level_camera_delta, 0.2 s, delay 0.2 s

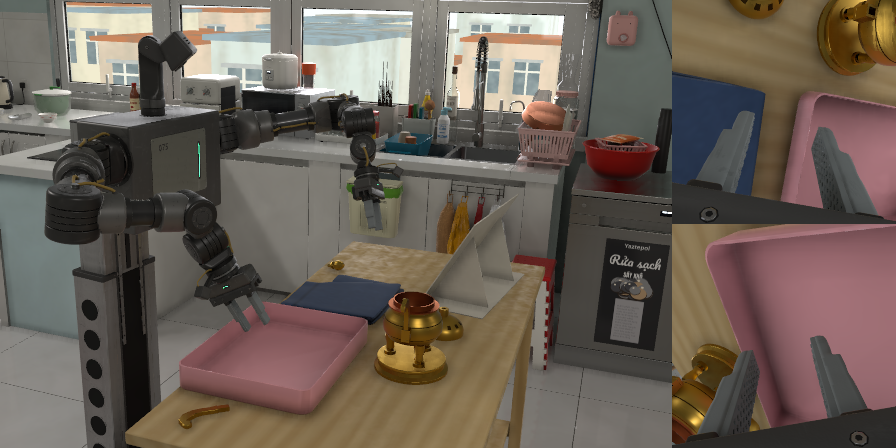R -161 674 1529, 49 87 2, -84 46 27, 40. L 117 578 1960, 17 88 -44, -37 -36 -86, 44. Base. Camera 842, 1 28 96, 100 -2 0

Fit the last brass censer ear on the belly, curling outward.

R463524456520529503500 L500500500 B500500500
